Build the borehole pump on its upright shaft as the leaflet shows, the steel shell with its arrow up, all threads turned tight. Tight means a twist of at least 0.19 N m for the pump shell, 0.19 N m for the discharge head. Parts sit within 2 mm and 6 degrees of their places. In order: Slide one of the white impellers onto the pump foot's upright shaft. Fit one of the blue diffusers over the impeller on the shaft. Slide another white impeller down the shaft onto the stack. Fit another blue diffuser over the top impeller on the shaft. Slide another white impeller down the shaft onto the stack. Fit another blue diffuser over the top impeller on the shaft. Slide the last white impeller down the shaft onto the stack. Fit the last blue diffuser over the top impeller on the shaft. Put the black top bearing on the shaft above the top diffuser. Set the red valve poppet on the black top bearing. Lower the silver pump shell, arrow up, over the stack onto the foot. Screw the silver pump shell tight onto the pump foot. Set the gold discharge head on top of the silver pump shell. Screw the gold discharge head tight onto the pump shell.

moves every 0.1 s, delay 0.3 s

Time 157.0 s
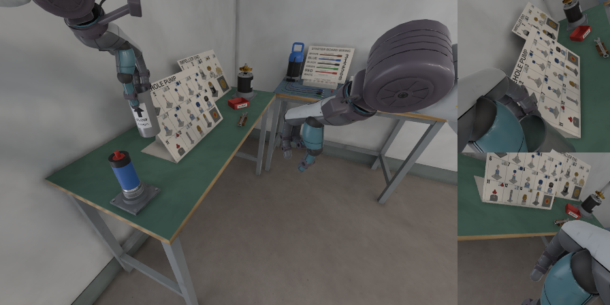C537 R538569338499600500464500593016t521533653i523584655m509554593e653530264 L440541368500600502512502401050t521479653i534408654m509409655e352487267

L483516483499492501500
L493521494499495501500
L498521499
L500514500
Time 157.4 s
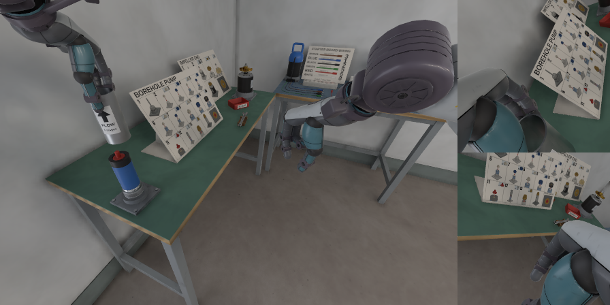C537 R538569338499600500464500593016t521533653i523584655m509554593e654531265 L426539354500600502530502405050t521479653i534408654m509409655e343493255

hold
L500500499
hold
hold
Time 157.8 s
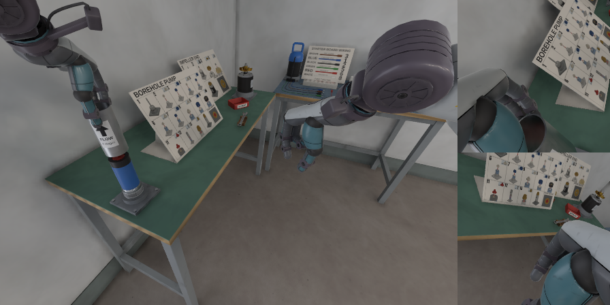C537 R538569338499600500464500593016t521533653i523584655m509554593e653530264 L424547352499600501534501406050t521479653i534408654m509409655e341495254

hold
L501500499
hold
L501501498
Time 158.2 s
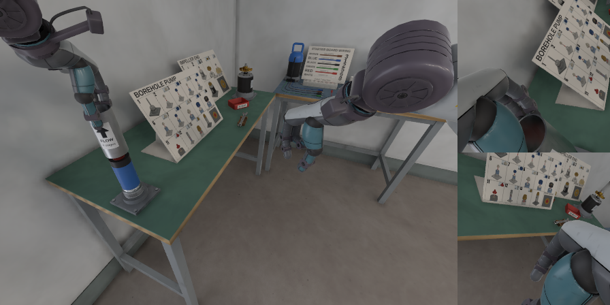C537 R538569338499600500464500593016t521533653i523584655m509554593e653530264 L424547352499600501534501406050t521479653i534408654m509409655e342495255

L502502498
L501503499
L501503499e499505502
L500504500
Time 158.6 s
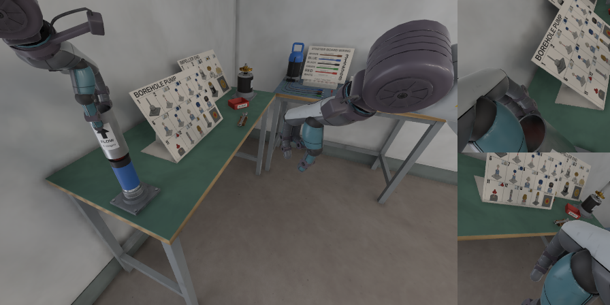C537 R538569338499600500464500593016t521533653i523584655m509554593e653530264 L424548352499600501534501406050t521479653i534408654m509409655e342495255

L500505500
L500504500
L500503499
L500503499
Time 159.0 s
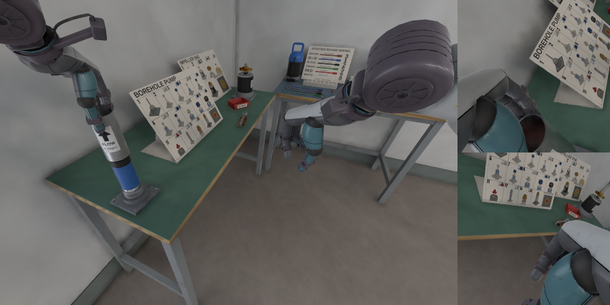C537 R538569338499600500464500593016t521533653i523584655m509554593e653530264 L425550352499600501534501406050t521479653i534408654m509409655e341497256

L500504499
hold
L500500500
hold
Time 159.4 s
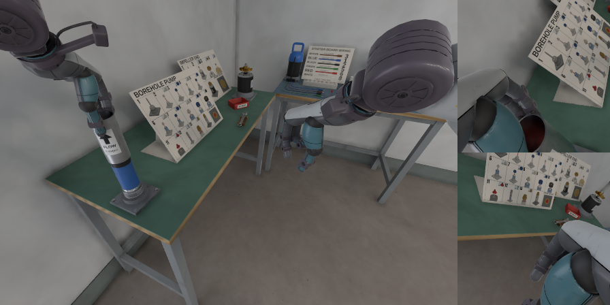C537 R538569338499600500464500593016t521533653i523584655m509554593e653530264 L424552352499600501534501406050t521479653i534408654m509409655e341498256

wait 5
L501498499
hold
hold
hold
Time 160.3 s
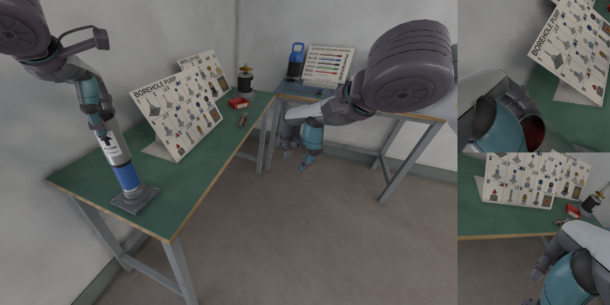C537 R538569338499600500464500593016t521533653i523584655m509554593e653530264 L424552352499600501534501406050t521479653i534408654m509409655e341498256

L500507500
L500516500
L500523499
L500522499
